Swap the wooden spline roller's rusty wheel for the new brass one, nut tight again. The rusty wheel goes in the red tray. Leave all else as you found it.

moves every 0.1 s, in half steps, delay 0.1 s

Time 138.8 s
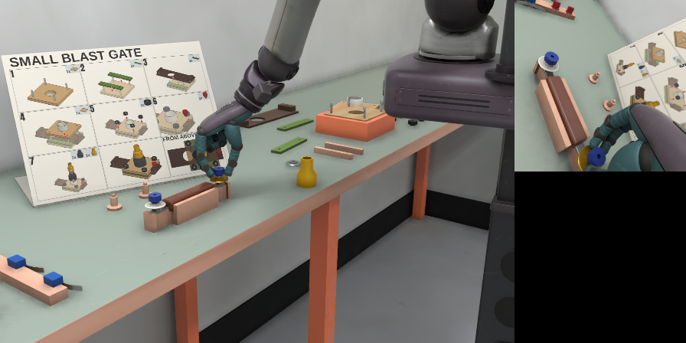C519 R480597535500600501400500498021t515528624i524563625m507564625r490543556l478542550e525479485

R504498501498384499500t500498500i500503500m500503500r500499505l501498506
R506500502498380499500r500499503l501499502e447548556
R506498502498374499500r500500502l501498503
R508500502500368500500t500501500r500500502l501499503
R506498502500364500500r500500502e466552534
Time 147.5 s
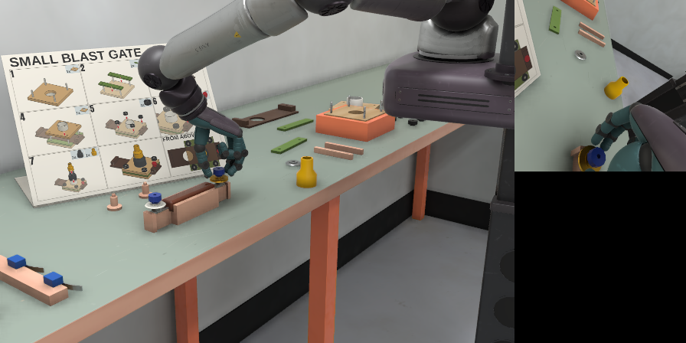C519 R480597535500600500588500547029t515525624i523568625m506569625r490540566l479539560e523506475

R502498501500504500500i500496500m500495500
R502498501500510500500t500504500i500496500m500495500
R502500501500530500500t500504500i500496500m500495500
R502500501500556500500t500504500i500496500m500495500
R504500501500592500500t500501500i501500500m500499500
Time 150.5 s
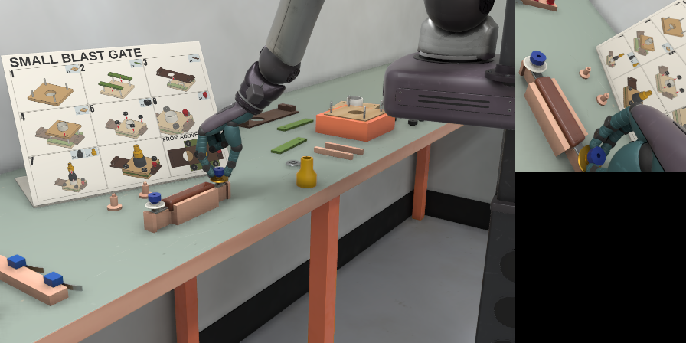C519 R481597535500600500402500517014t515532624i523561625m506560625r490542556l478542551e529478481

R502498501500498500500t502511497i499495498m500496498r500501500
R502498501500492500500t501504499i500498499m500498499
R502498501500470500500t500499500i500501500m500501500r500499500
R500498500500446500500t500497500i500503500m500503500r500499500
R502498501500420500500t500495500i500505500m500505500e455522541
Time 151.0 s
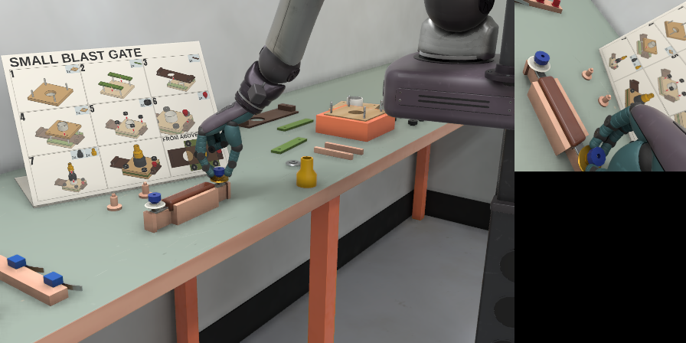C519 R480597535500600500401500510017t515530624i523562625m506560625r490542556l478542551e528479482

R502498501500402500500t500494500i500506500m500509500r500500503l500499504
R503498503500390500500m500506500r500499504l500499503e443538555
R503498503500384500500t500499500r500499508l501498506
R505498504498380499500l500500503e448546554
R506500502498378499500l500500503
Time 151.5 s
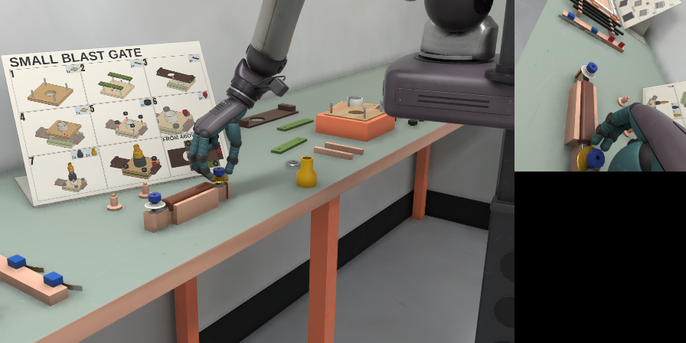C519 R480597535500600501415500448029t515524624i523568625m506569625r490540562l478540555e519484490

R506498502498372499500r500500502l500500502
R506500502500366500500e464556533
R505498504500360500500r500500501
R505498504501356498500l501500501
R503498503501352498500
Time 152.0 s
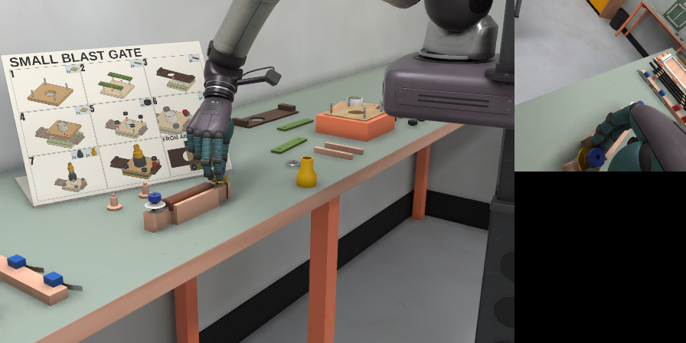C519 R480597535499600501494501400029t515525624i523569625m506569625r490540566l478540558e510495499

R503498503501350498500e493554488
R503498503501348498500l500499501
R504498501501348498500
R502498501501348498500
R502498501501346498500e533538428
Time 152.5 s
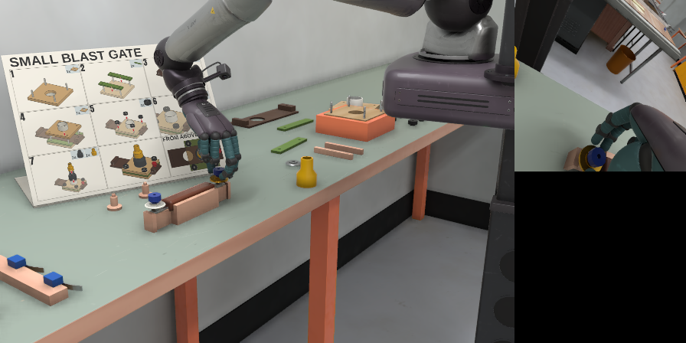C519 R481597535499600500581501441029t515525624i523569625m506569625r490540566l478539560e511504494

R502498501501346498500
R502498501501350498500
R500498500501366498500
R502498501500390500500
R502498501500426500500
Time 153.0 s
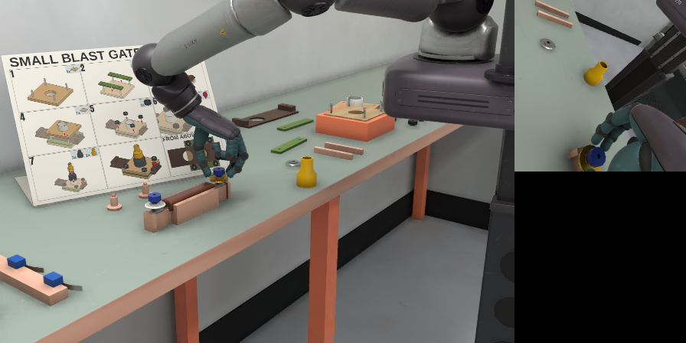C519 R480597535500600500596500530029t515525624i523569625m506569625r490540566l478539560e520507479

hold
R502498501502482501500
hold
hold
hold
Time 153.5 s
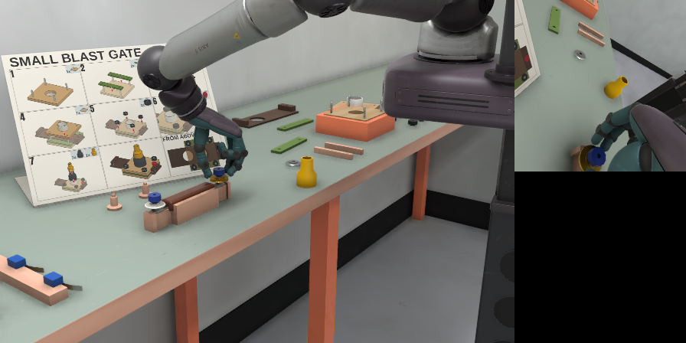C519 R480597535500600500589500546029t515525624i523569625m506569625r490540566l478539560e523507475

Rt500504500i500496500m500495500
R504500501500502500500
R504500501500504500500t500504500i500496500
R504498501500510500500t500503500i500496500m500495500
R502498501500530500500t500503500i500496500m500495500
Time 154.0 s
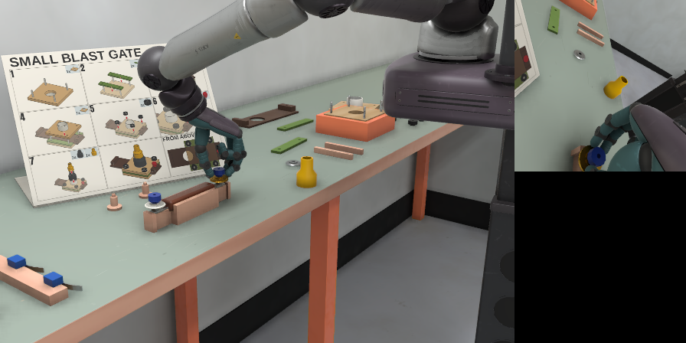C519 R480597535500600500589500545020t515529624i523564625m506563625r490540566l478539560e523507475

R502498501500558500500t500501500i500496500m500495500
R502500501498592501500t500498500i500495500m500500499
R502500501498620501500t500502500i500499500m500498499e445502576
R502500501498640501500t501509498i500498499m500496498r500500499l500500499
R502498501498648499500t501515496i499495498m500492497r500500497l501500497
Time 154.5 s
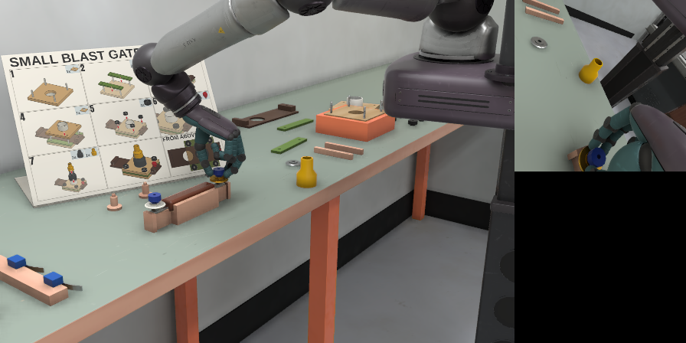C519 R480597535499600500600501499017t515529624i524560626m506562625r490540566l478539560e517507483

R502498501498652499500t501515495i499493497m499491496
R502498501498654499500t501512496i499494498m499492497r500500497l501501497
R502498501498654499500t501513496i499494498m499492497r500500497l501501497
R502496501498654499500
R502496501498652501500t502514496r500500497l500500498e503448519
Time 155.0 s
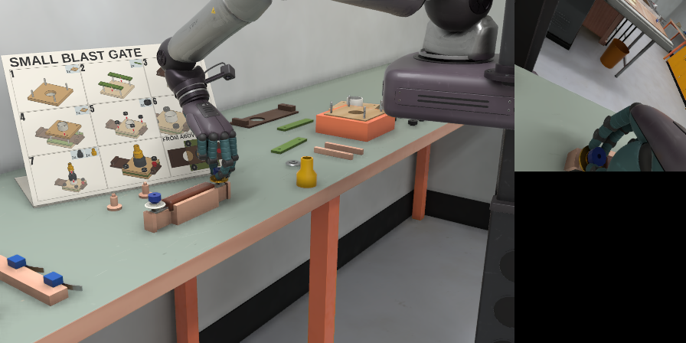C519 R480597535500600501544501410013t515531624i524559625m506560625r490540561l479540555e509500498

R502496501498650501500r500501497l500500498
R502498501498646501500
R502498501498642501500r500501497l500501498e524450480
R504498501498636499500
R504496501500630500500
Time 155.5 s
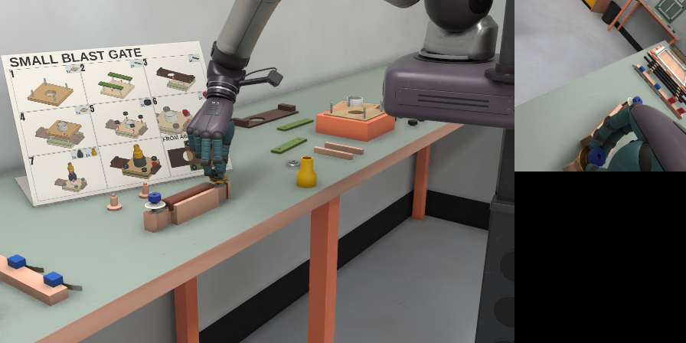C519 R480597535500600500460500408013t515531624i524559625m506559625r490541557l479540552e511492498

R504496501500624500500t501515495r500501499l500501499e545452452
R504496501500620500500
R504498501499616502500e555462438
R504498501500614500500
R504498501500606500500
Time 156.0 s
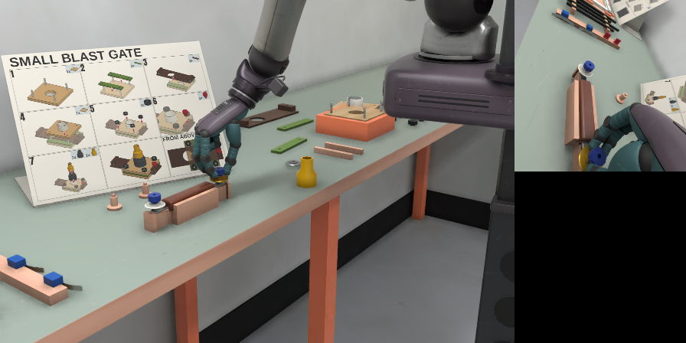C519 R480597535500600499406500466013t515532624i524559625m506560625r490542556l478542551e519483490

R504498501502594501500e557472445
R504498501502566501500
R504498501502538501500
hold
hold
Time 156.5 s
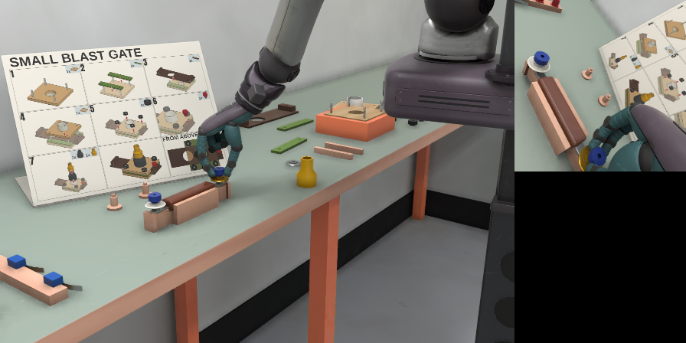C519 R481597535500600500401500516013t515532624i524559625m506560625r490542556l478542551e528478482

hold
hold
R502498499500498500500t501510497i499495498m500494497r500501500
R502498501500492500500t500504499i500498499m500498499
R502498501500472500500t500499500i500501500m500501500r500499500
R502498501500446500500t500497500i500504500m500503500r500499500e471516523
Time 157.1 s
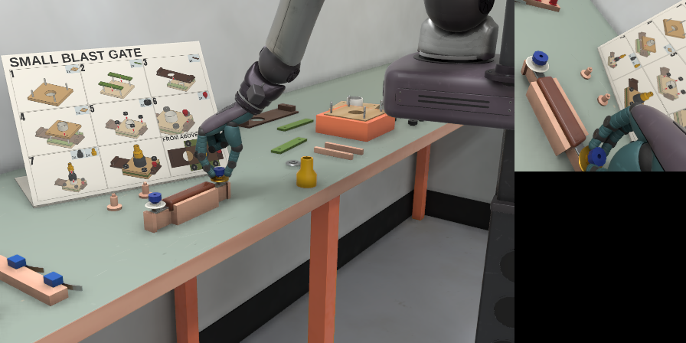C519 R480597535500600500401500513015t515530624i524560625m506561625r490543556l478542551e528479482

R502498501500420500500t500495500i500505500m500505500
R502498501500402500500t500494500i500507500m500508500r500500503l500499504e447532548
R504498501500390500500t500496500r500499504l500499503
R504500501498384499500t500499500m501503500r500499508l501498506e443544555
R506498502498380499500l500499503
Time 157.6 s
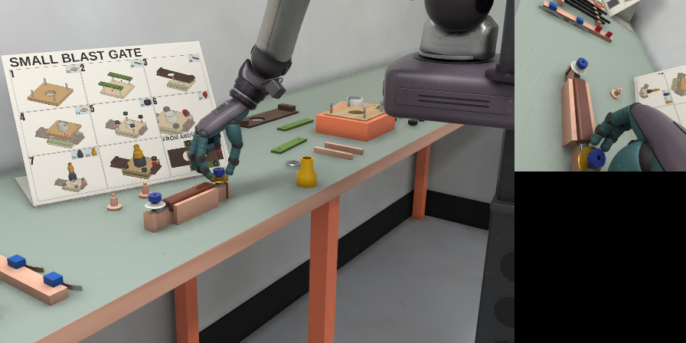C519 R480597535500600501411500454029t515525624i524568625m506569625r491541561l478540555e519484490

R506498502498376499500l500500503e453552549
R505498504498370499500r499500502l500500502
R505498504500364500500l501499502
R503500503500360500500l501499502e470558525
R503498503500354500500r500500501
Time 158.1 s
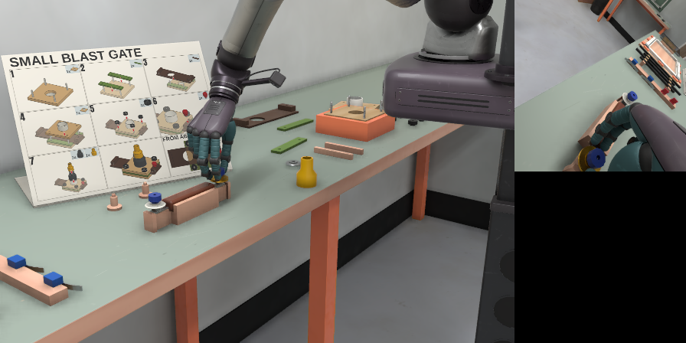C519 R480597535499600501477501403029t515525624i524568625m507569625r490540566l479539559e511493498

R504498501501352498500
R503498503501348498500
R504498501501348498500e502554471
R503498503501346498500
R502498501501346498500
